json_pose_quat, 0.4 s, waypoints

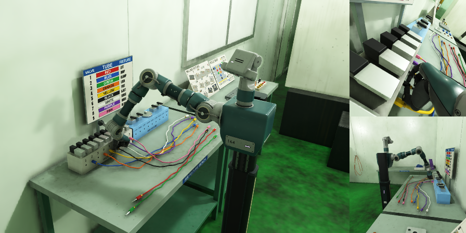R 108 -690 44, 7 -21 -98, -100 -5 -6, 3, tips 17 34 107, 20 59 109, 6 45 63, -10 43 56, -22 42 51. Base. Camera 1305 349 979, -79 -44 -42, -50 86 4
{"arm": {"position": [0.108, -0.690, 0.044], "rotation": [0.052, 0.716, -0.689, 0.098], "gripper": 0.003, "thumb": [0.017, 0.034, 0.107], "index": [0.020, 0.059, 0.109], "middle": [0.006, 0.045, 0.063], "ring": [-0.010, 0.043, 0.056], "little": [-0.022, 0.042, 0.051]}, "base": [0.000, 0.000, 0.000]}

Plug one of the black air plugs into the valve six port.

{"arm": {"position": [0.111, -0.657, 0.072], "rotation": [0.050, 0.743, -0.660, 0.096], "gripper": 0.013, "thumb": [0.016, 0.027, 0.107], "index": [0.017, 0.066, 0.108], "middle": [0.006, 0.044, 0.067], "ring": [-0.010, 0.042, 0.059], "little": [-0.022, 0.041, 0.052]}}
